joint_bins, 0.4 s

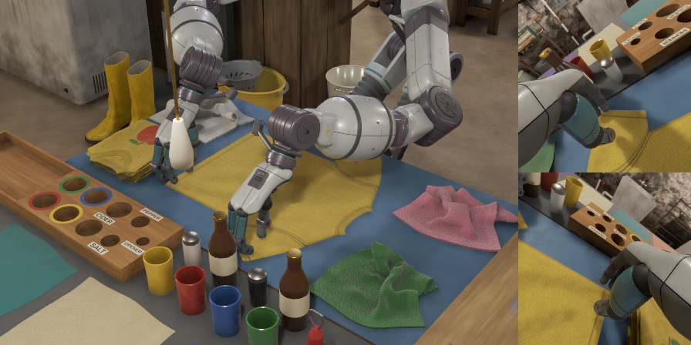R joints 123 2 -91 63 57 -66 58, 927 225 839, 0 0 -100, 98 19 0, 36, tips 22 30 154, 30 86 155, 6 86 155. L joints 92 45 -31 69 44 -74 16, 946 534 834, 0 0 -100, -98 -20 0, 36, tips 21 -30 154, 30 -86 154, 6 -86 155. Torso joints 292. Base. Camera 1669 1528 1805, -50 -67 -55, -79 62 -3

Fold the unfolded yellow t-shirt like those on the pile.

127 128 128 128 127 129 128 77 128 128 128 128 128 128 128 128 128 128 127 128 127 128 129 128 77 128 128 128 128 128 128 128 128 128 128 128 128 128
